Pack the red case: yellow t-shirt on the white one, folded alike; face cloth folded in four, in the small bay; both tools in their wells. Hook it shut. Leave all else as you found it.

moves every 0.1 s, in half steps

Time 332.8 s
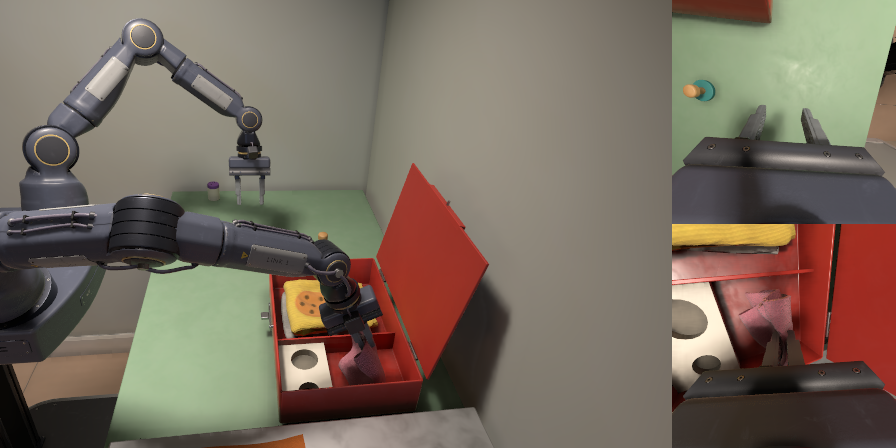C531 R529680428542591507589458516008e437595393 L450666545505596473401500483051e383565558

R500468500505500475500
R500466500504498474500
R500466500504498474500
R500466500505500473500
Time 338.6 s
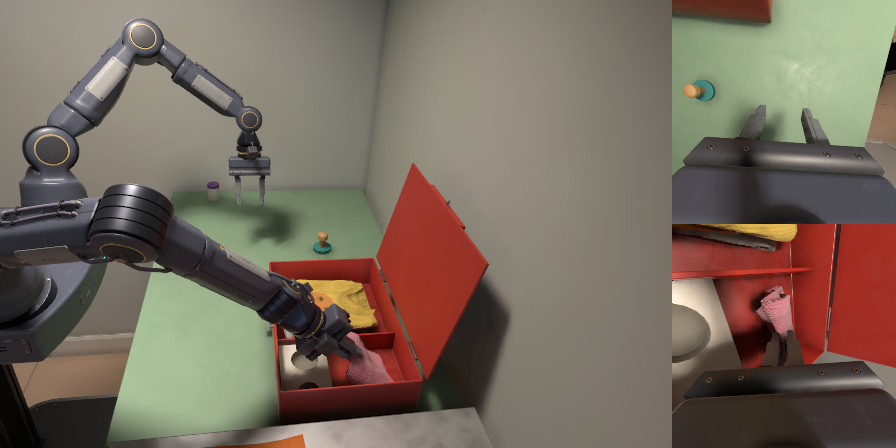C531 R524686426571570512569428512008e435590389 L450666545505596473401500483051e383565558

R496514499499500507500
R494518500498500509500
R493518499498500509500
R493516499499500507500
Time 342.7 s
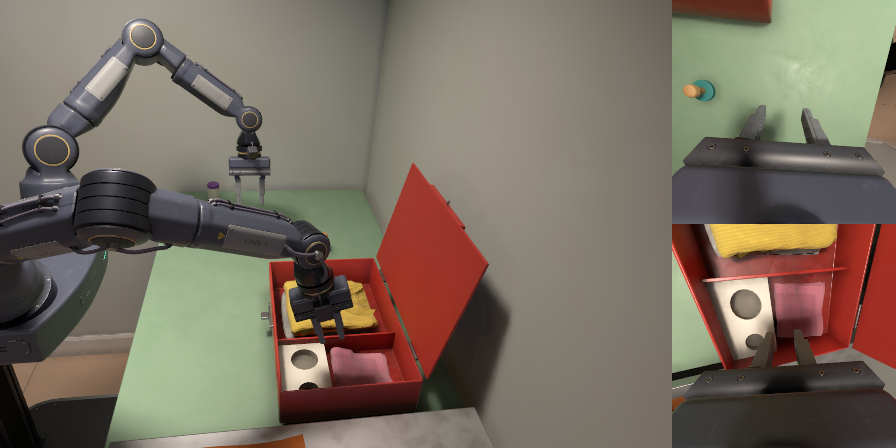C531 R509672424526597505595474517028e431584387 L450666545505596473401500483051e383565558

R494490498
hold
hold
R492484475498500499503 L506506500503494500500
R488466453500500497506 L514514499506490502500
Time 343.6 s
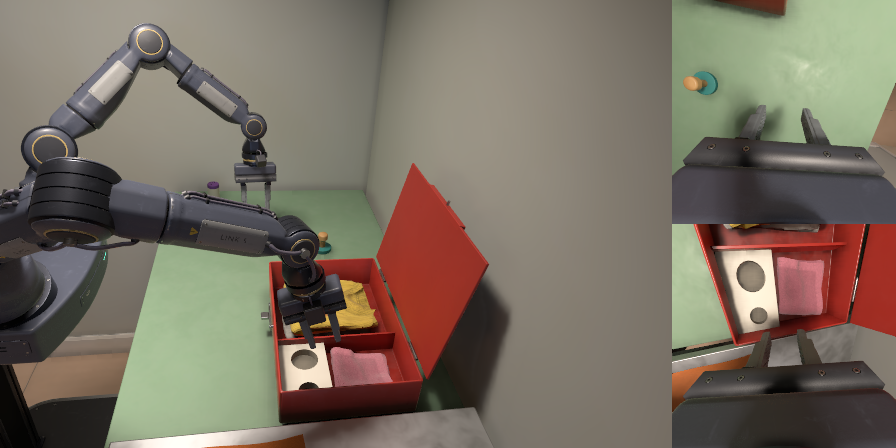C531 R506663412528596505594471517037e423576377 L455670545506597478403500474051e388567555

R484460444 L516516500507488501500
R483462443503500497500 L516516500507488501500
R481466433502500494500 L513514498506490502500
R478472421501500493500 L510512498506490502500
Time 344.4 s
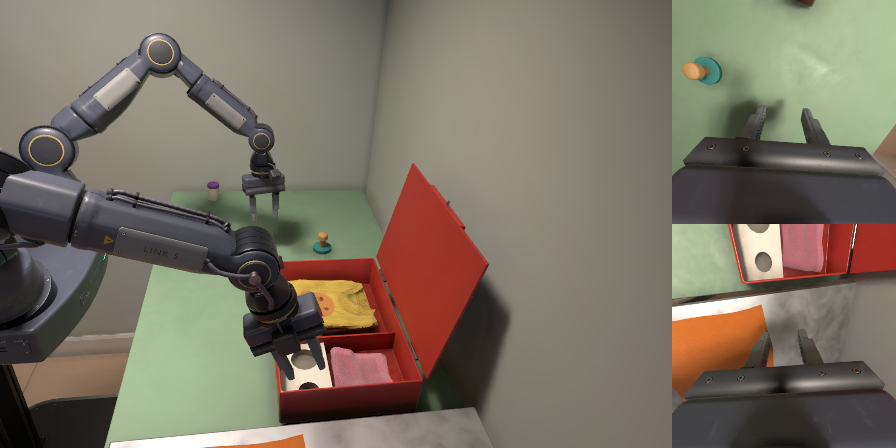C531 R498649380535593506592464517040e405567361 L461677544505599488409500459051e396570550

R476474414501500493500 L508512499504490501500
R477474420502500494500 L507512501504492501500
R478474418502500494500e462502468 L507512501503492503500
R480476425500500494500e467504471 L507512501503492503500
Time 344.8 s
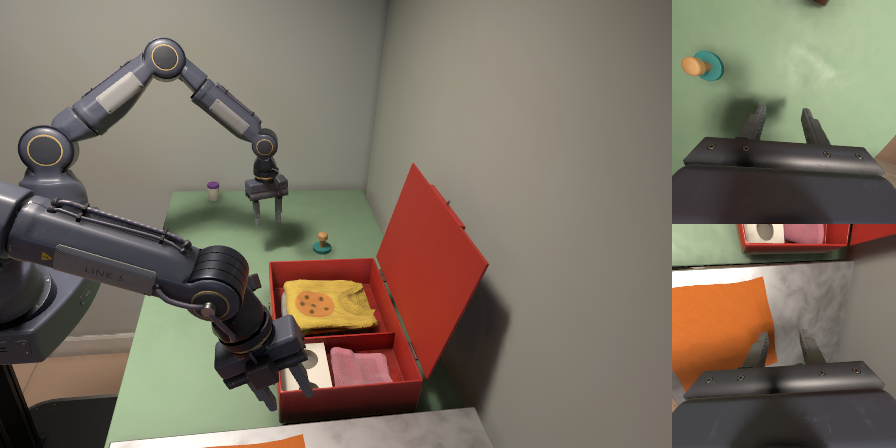C531 R494644364539592507590460516044e395565355 L463680544505599491412500453051e399572548

R485486453 L504506501503494500500
L500502500
R499498502501500498500 L499498502500500500500
hold
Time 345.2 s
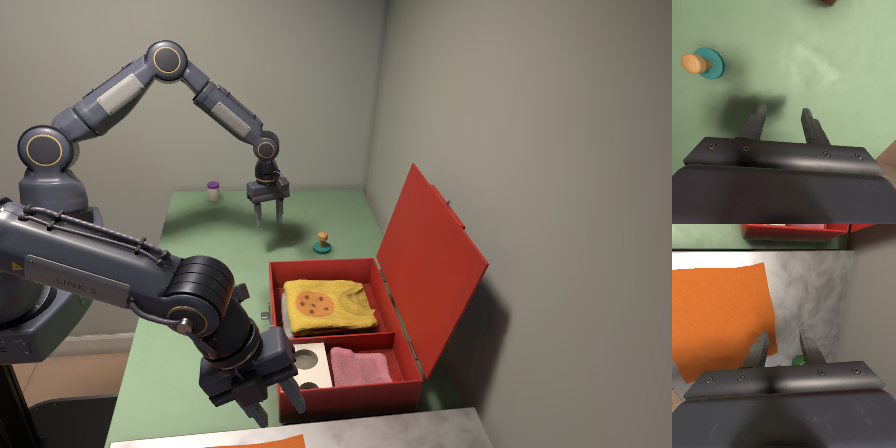C531 R492642355541591507589458516044e392566353 L464681544504600492413500450051e400573547

hold
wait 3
R497496503 L497500503
hold
hold
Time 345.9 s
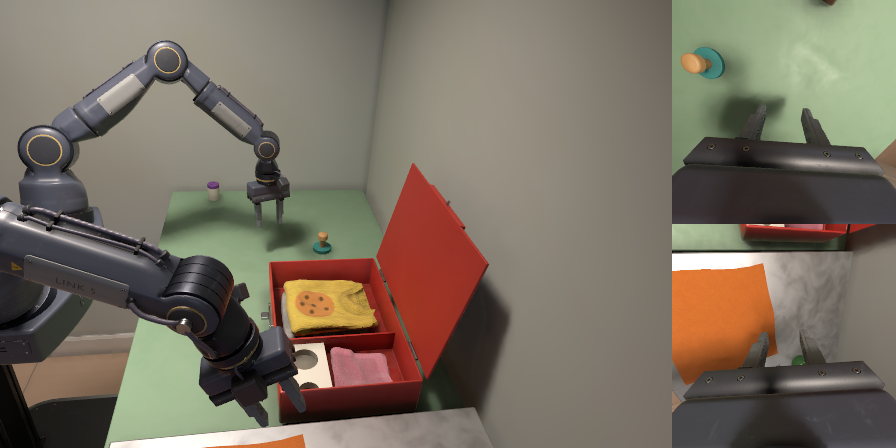C531 R492642355541591508589458516044e392565353 L464681545504600492413500450051e400573547

hold
B501500500
B508500500
B521500500
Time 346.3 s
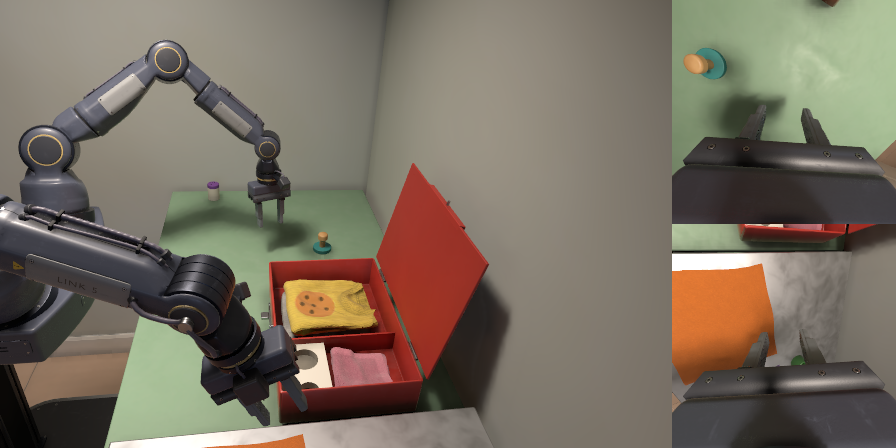C531 R492641355542591508589458516044e393565353 L464681545505600492413500450051e402573547

B536500500
B547500500
B553500500
R497498500 B555500500
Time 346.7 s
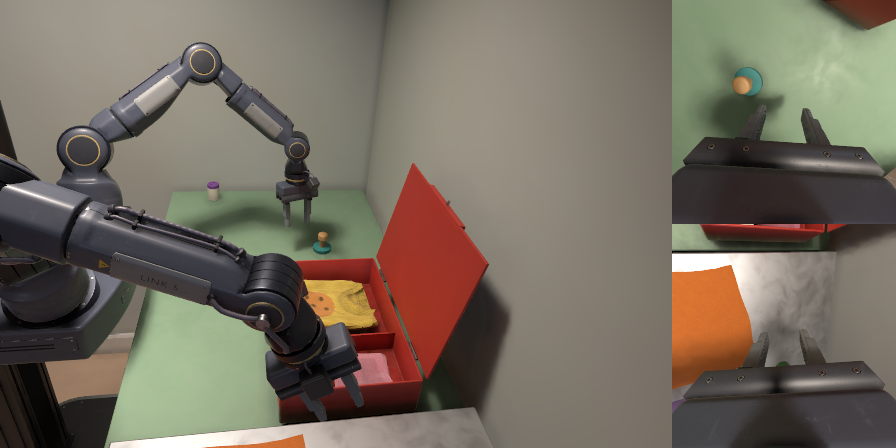C531 R515642359541591508589458516044e412566356 L487682548504600492413500450051e420573550

B549500500
B541500500
B528500500
B514500500
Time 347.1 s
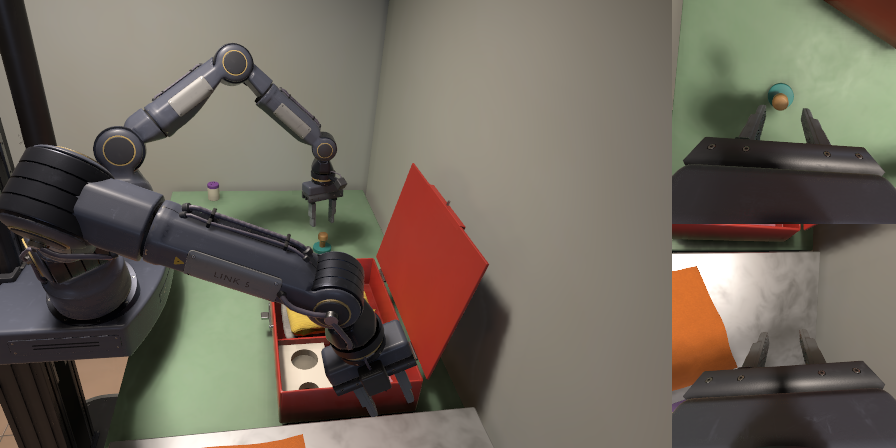C531 R530642362541591508589458516044e429565359 L502682551504600492413500450051e437573553

hold
hold
hold
hold
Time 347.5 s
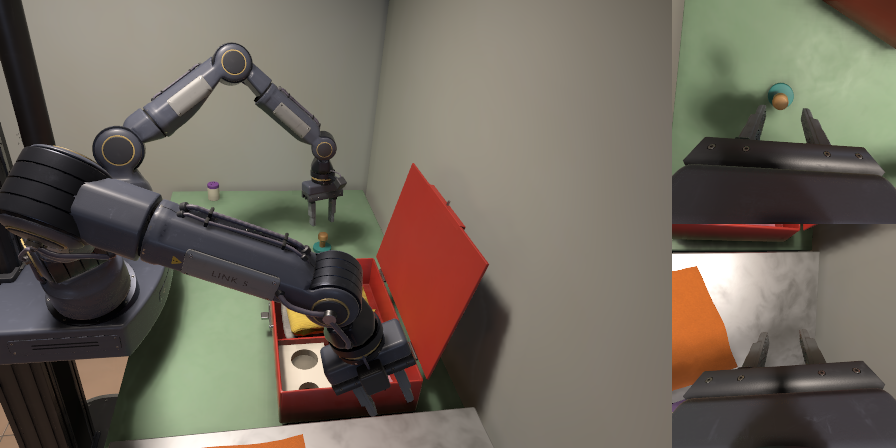C531 R530642362541591508589458516044e430565359 L502681551504600492413500450051e438573554

hold
hold
hold
L499516502500500500497
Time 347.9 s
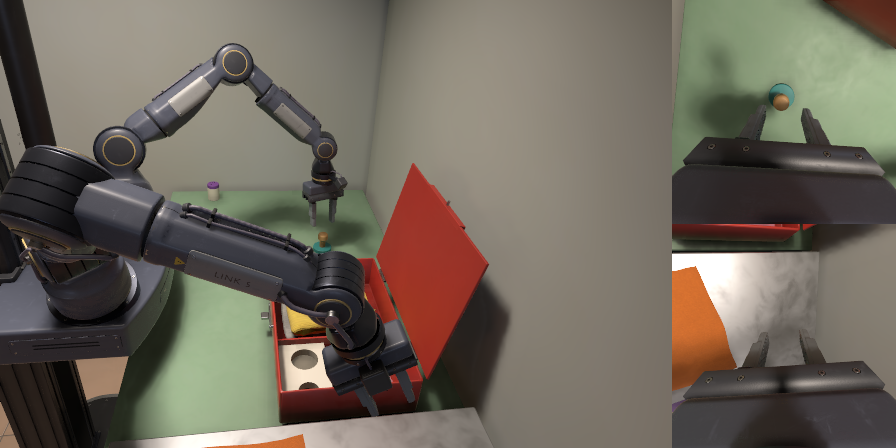C531 R530642362541591508589458516044e430565359 L502682551504600492413500450051e439573554

L502534504
L502542504
L500542506
L499532504501498498500
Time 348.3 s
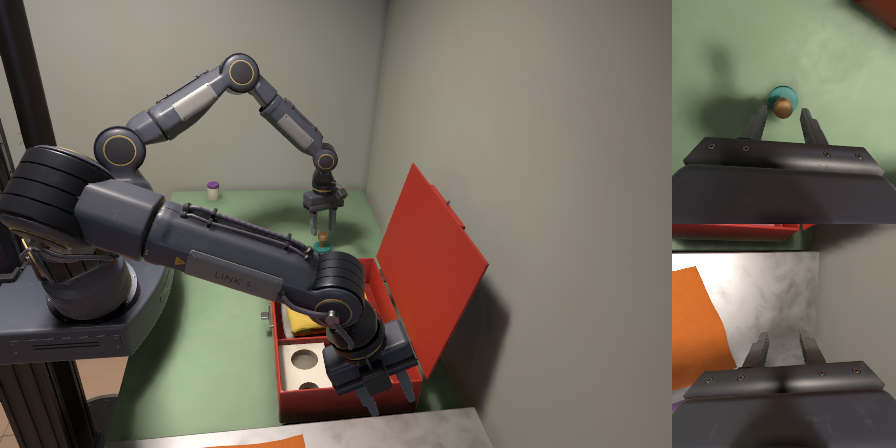C531 R530642362541591508589458516044e430565359 L503691552504600492413500450048e442579554

L500522500
L498520496
L498520499
L499520502
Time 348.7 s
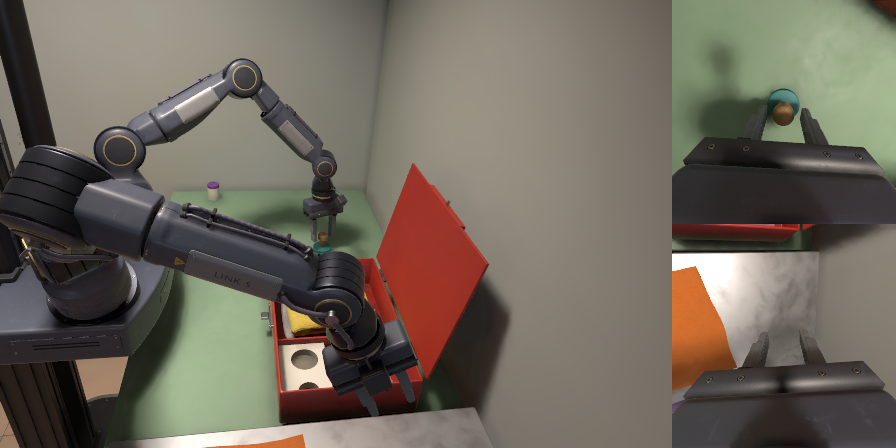C531 R530642362541591508589458516044e430565359 L503695552505600493414500450048e444582554

L500518500
L498512499
hold
hold
hold
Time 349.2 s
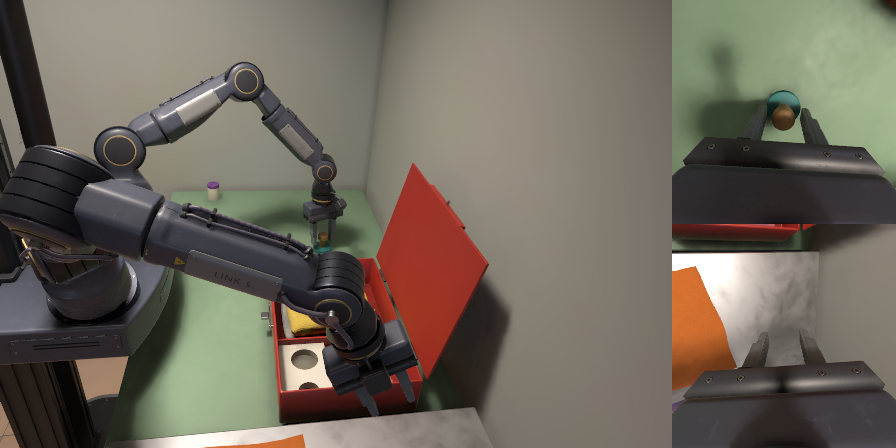C531 R530642362541591508589458516044e430565359 L503698551505600493414500450048e445583554

L499498502500500500495
hold
hold
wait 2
L498498499500500500495
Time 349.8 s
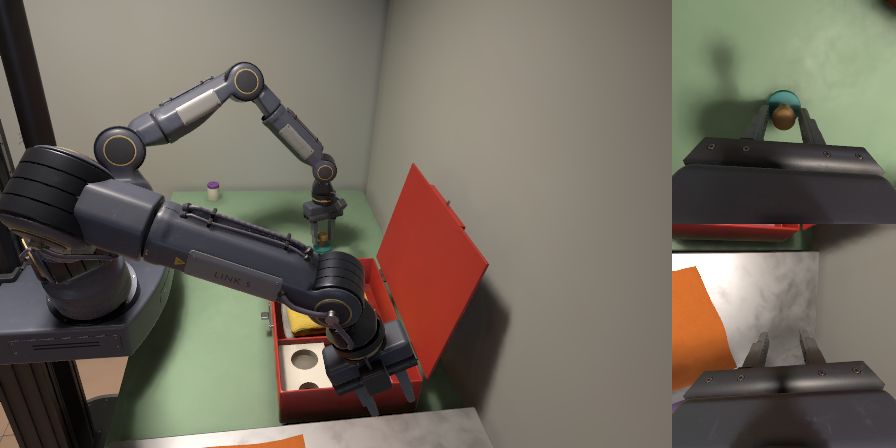C531 R530642362541591508589458516044e430565359 L503698551504600493414500449043e445583554

hold
L497498500500500500495
hold
L499500502498500499495
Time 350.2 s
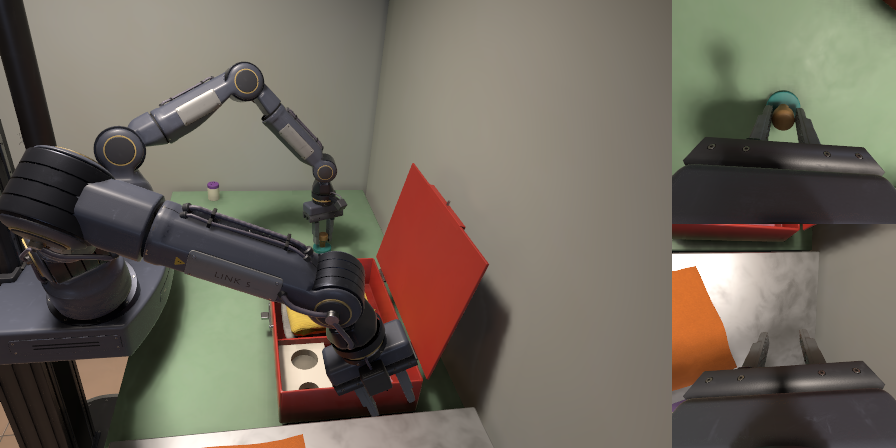C531 R530642362541591508589458516044e430565359 L503698551504600493414500450033e445583554

hold
L499500502500500500495
hold
L497500500500500500495
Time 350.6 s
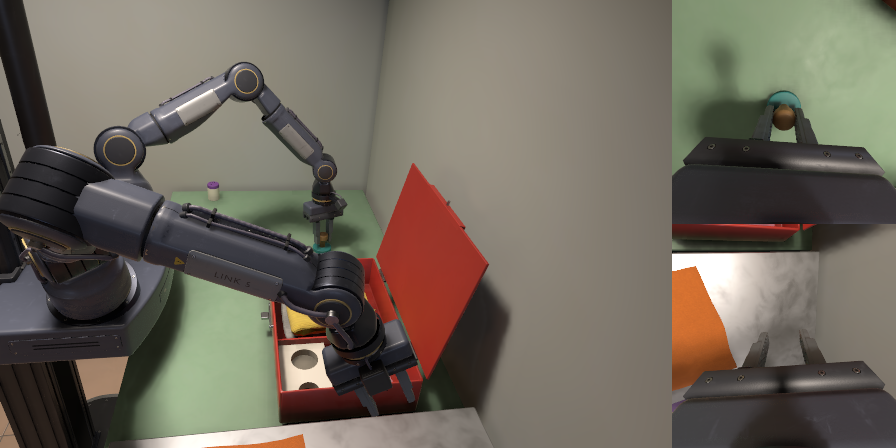C531 R530642362541591508589458516044e430565359 L503698551504600493414500450029e445584554

hold
hold
L498484499
L498470499
L500462497
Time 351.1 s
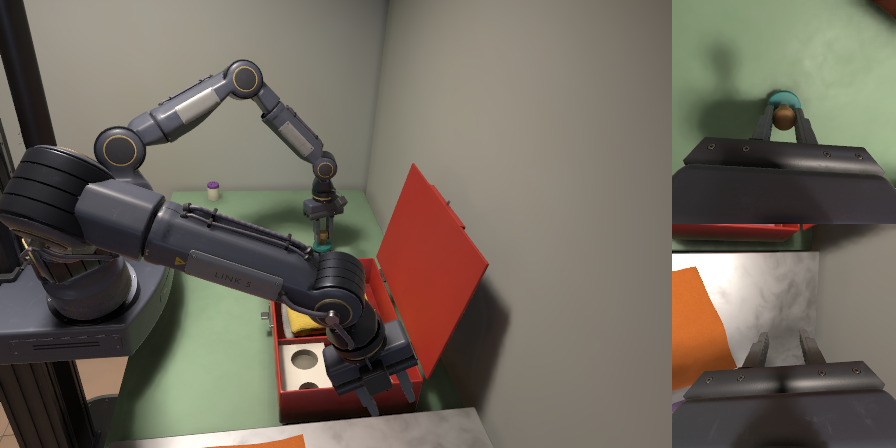C531 R530642362541591508589458516044e430565359 L503696551504600492414500449029e444581554

L498462493
L497452479
L494442461
L493436452
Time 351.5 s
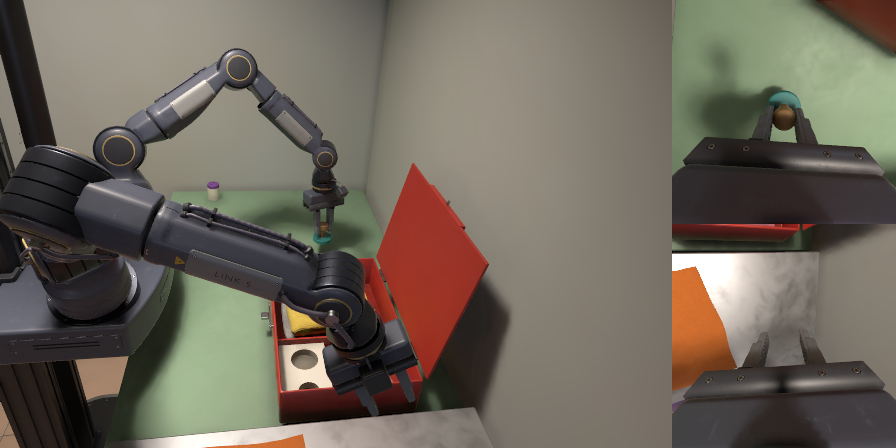C531 R530642362541591508589458516044e430565359 L503685546505600492414500449029e441574551

L493438452
L492440454
L493440449
L494460437
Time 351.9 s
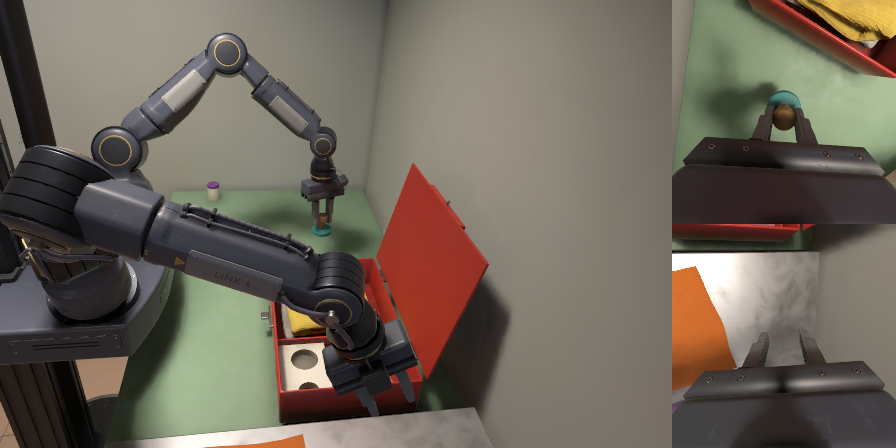C531 R530642362541591508589458516044e430565359 L501672535505600493414500449029e437565546

L497482424
L498492416
L498492416
L496492415
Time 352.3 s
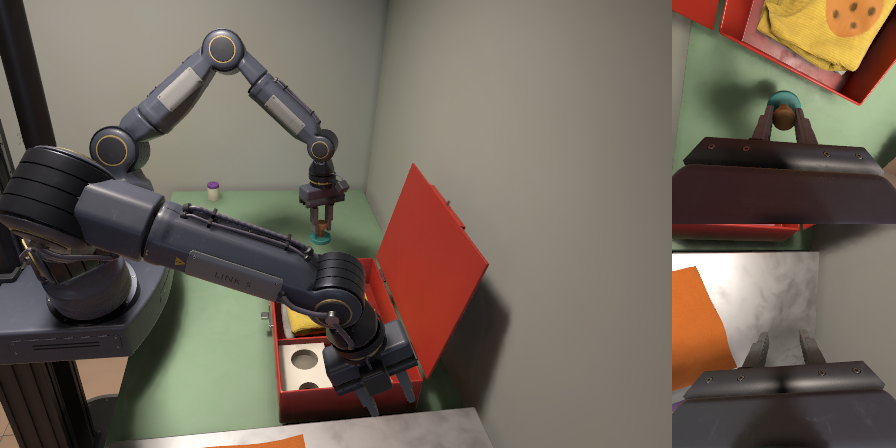C531 R530642362541591508589458516044e430565359 L501669518504600493414500449029e438562537

L495492417
L496492418
L499492418
L498492416
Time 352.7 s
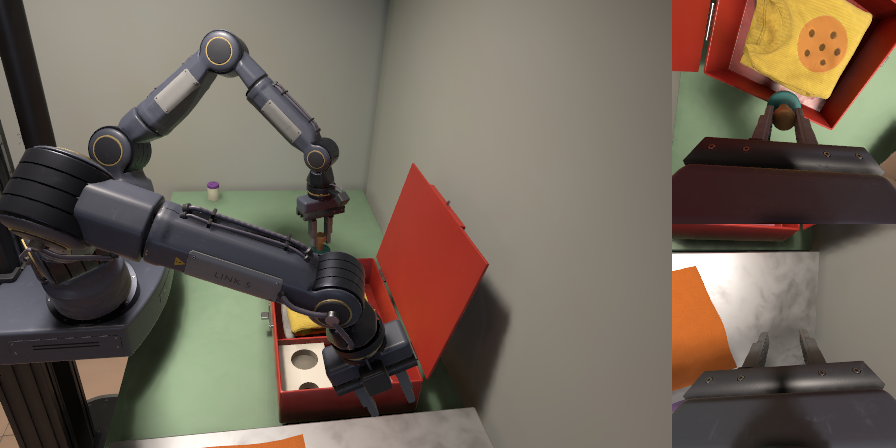C531 R530642362541591508589458516044e430565359 L501667500504600493414500449029e440562527

L496492415
L494496411
L491502406
L489504402
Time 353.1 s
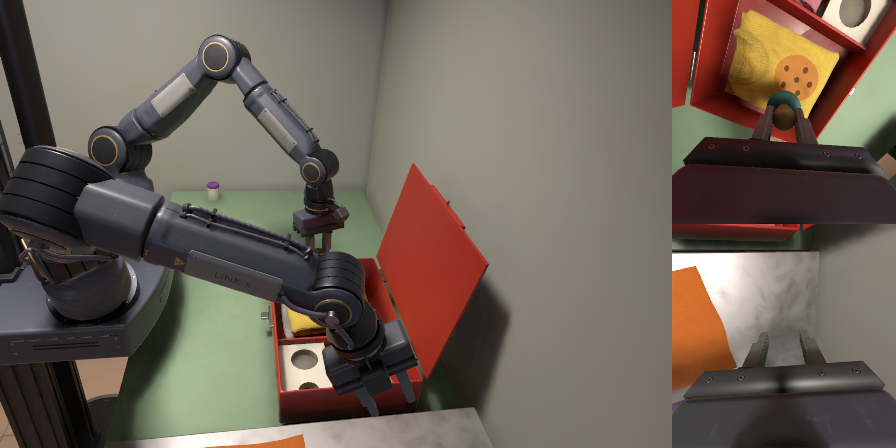C531 R530642362541591508589458516044e430565359 L500667480504600493414500449029e442562516

L489504399
L489504399
L489504399
L491504400
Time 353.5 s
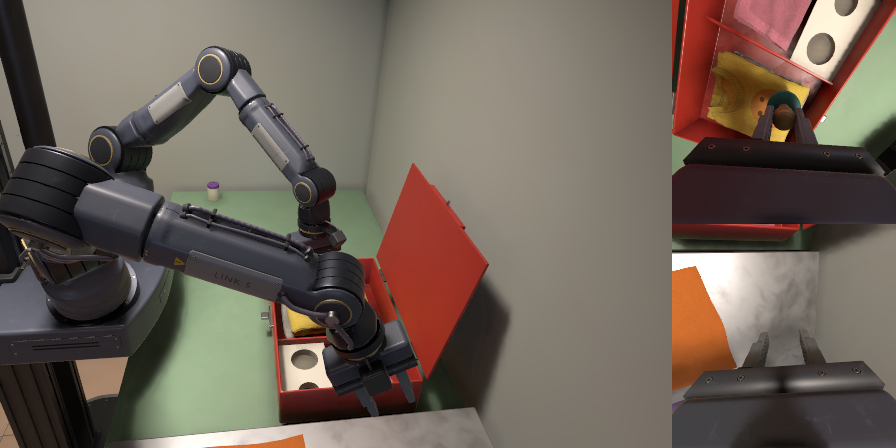C531 R530642362541591508589458516044e430565359 L498668458504600493414500449029e444566502

L491506403
L493514428
L496522449
L500528463
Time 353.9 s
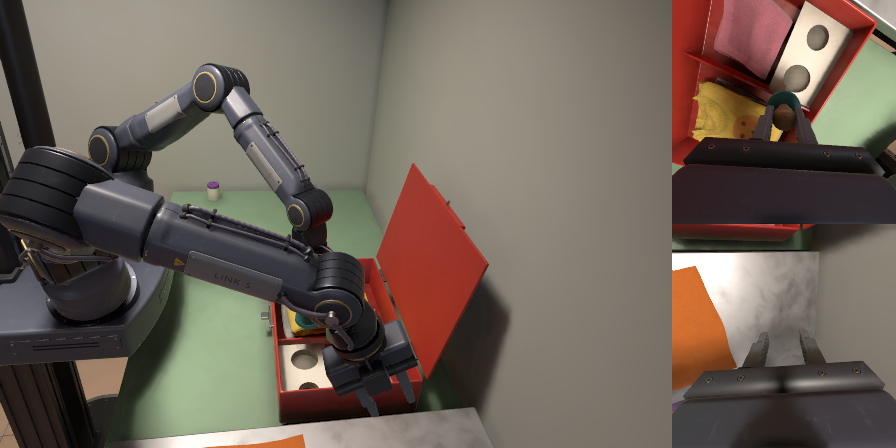C531 R530642362541591508589458516044e430565359 L497672441504600493414500450029e445572490

L500528463
L498528462
L499526465
L498514480
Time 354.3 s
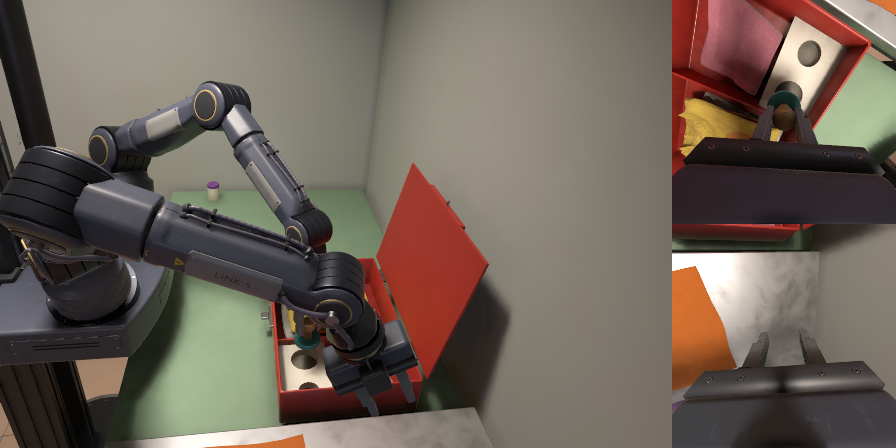C531 R530642362541591508589458516044e430565359 L498678433504600493414500450029e447579484

hold
L496498502
hold
hold
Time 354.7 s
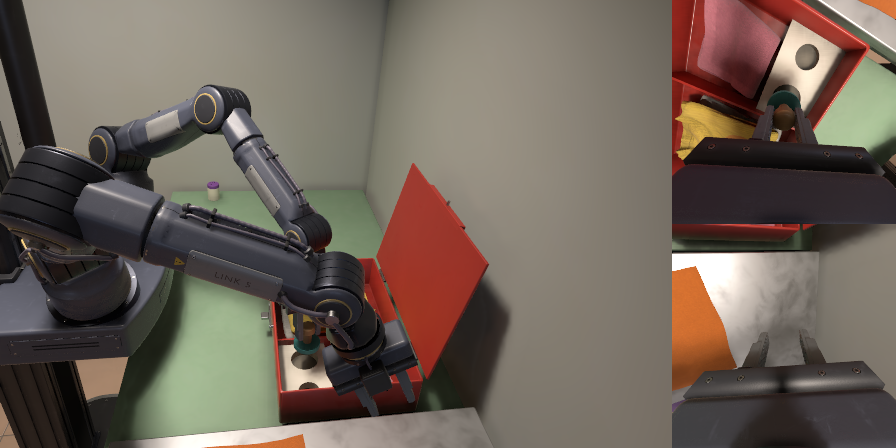C531 R530642362541591508589458516044e430565359 L497679432504600493414500449029e447579483

L499498502
L497504500
L496514499
L496520499
L496522499
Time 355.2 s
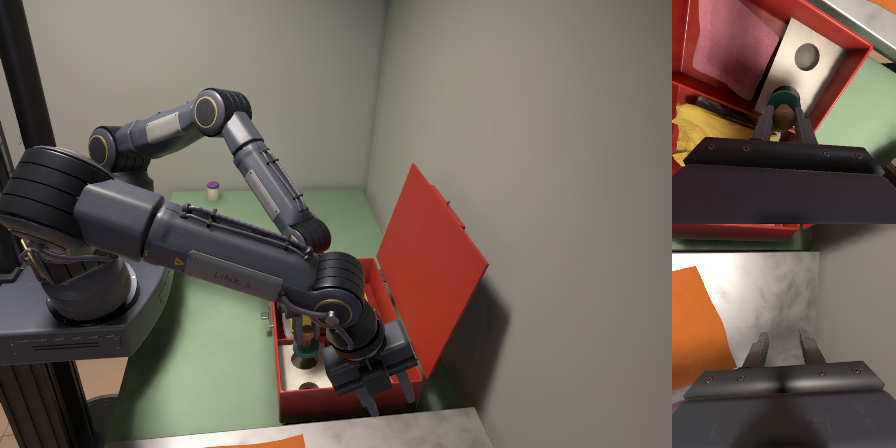C531 R530642362541591508589458516044e430565359 L497681431504600493414500449029e447581482

L496524499
L494524498
L497516497
hold
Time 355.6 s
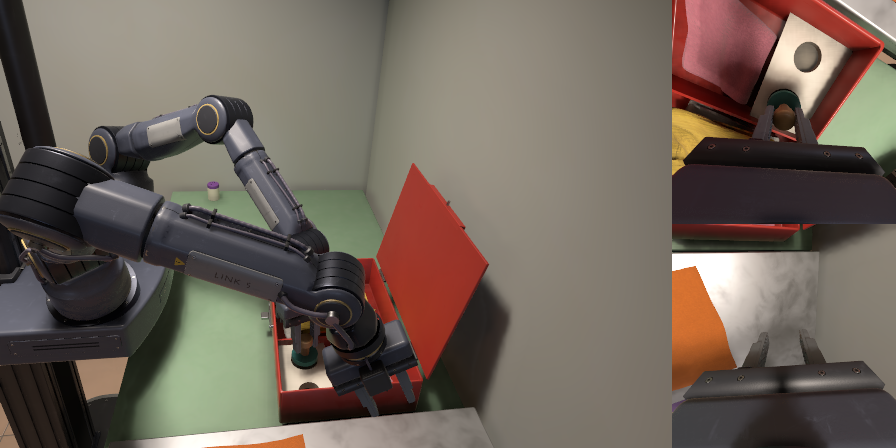C531 R530642362541591508589458516044e430565359 L497687431504600493414500449029e448584481

L496500502
hold
hold
L499500502
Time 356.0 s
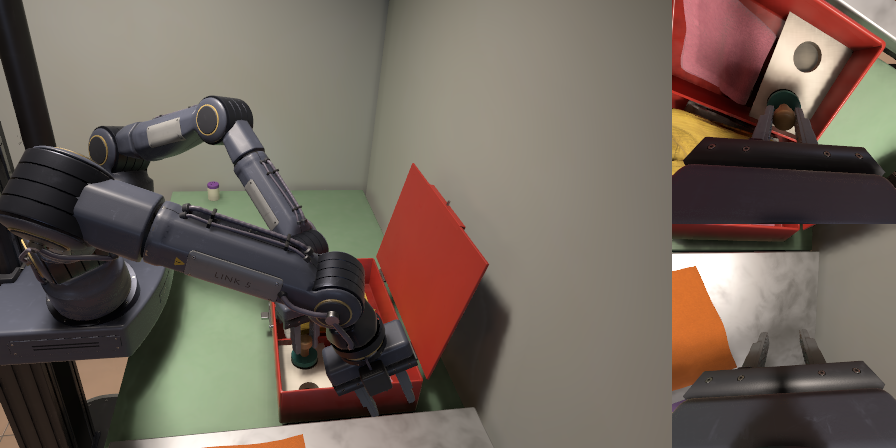C531 R530642362541591508589458516044e430565359 L496687431504600492414500449029e448584481

L500502500
L500504500
L499506502
L499508502
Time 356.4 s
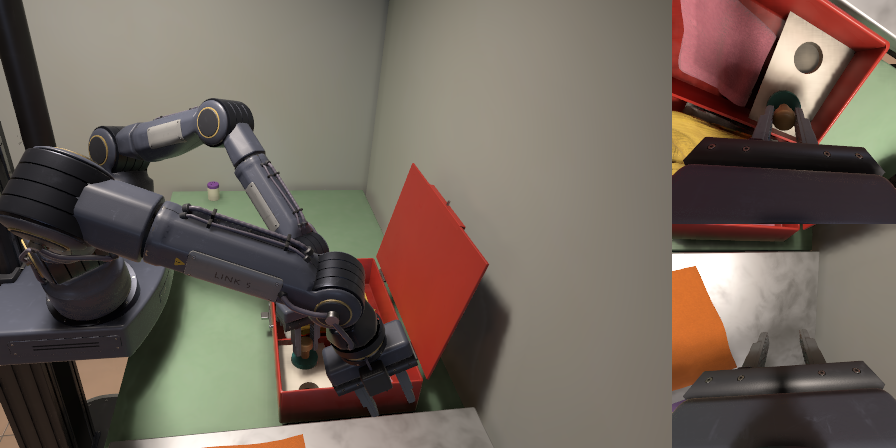C531 R530642362541591508589458516044e430565359 L497689430504600493414500449029e448585481

L497508503
L499508502
L497508500
L497504500
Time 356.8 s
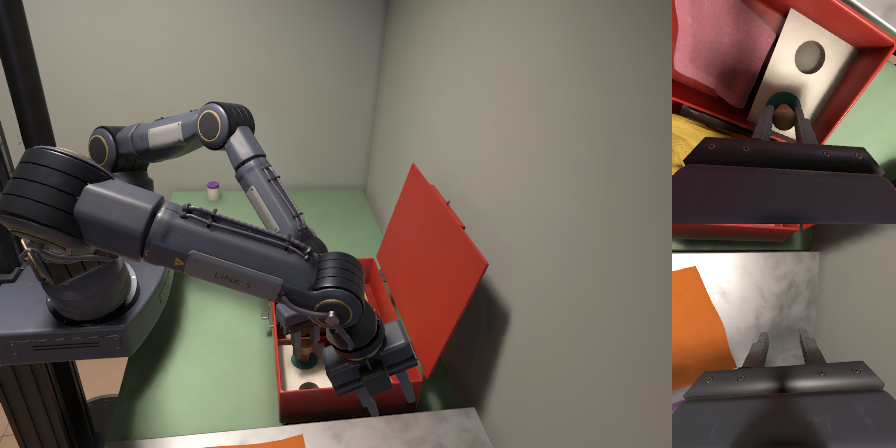C531 R530642362541591508589458516044e430565359 L497691430504600493414500449029e449586480

hold
hold
L499502502
L499506502
L497508503
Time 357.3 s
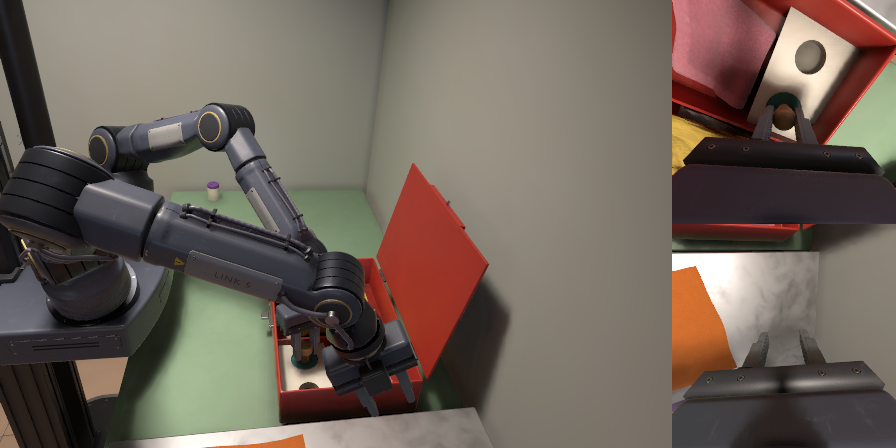C531 R530642362541591508589458516044e430565359 L497692430504600493414500449029e449587480

L499506502
L499504502
hold
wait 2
L496502502500500500518
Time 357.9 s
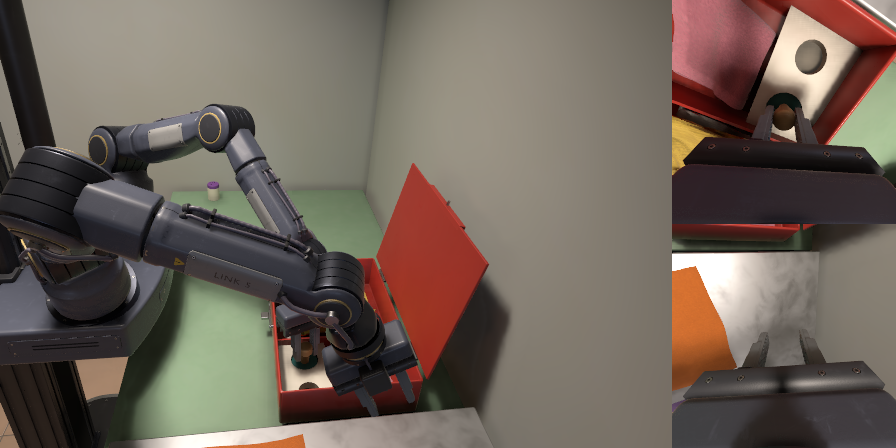C531 R530642362541591508589458516044e430565359 L497692430504600492414500450029e449587480

L496500502
hold
hold
L499498502
